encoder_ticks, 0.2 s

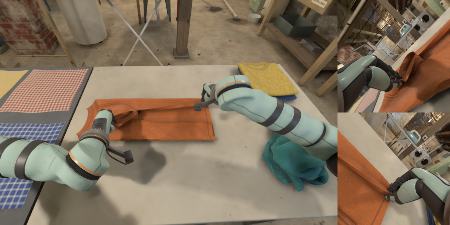R joints 61 51 -41 113 60 -100 92, 596 -160 26, 15 0 -99, 99 0 15, 0, tips 13 31 105, 18 43 106, 4 43 106. L joints 78 61 -83 139 41 -119 144, 511 150 37, 51 4 -86, -86 -7 -51, 0, tips 13 -32 105, 19 -42 105, 4 -41 106. Torso joints 140. Base. Head -3 35. Camera 220 -5 441, 63 -4 -78, -5 -100 1
2742,2623,1579,3334,2731,916,3091,0,13,31,105,18,43,106,4,43,106,2940,2745,1108,3625,2519,691,3687,0,13,-32,105,19,-42,105,4,-41,106,140,0,0,2048,2014,2451

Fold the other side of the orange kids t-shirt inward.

2742,2623,1579,3333,2734,915,3091,0,14,45,101,17,34,102,4,37,103,2937,2745,1109,3627,2522,693,3689,0,14,-45,101,17,-32,102,4,-36,103,140,0,0,2048,2014,2451
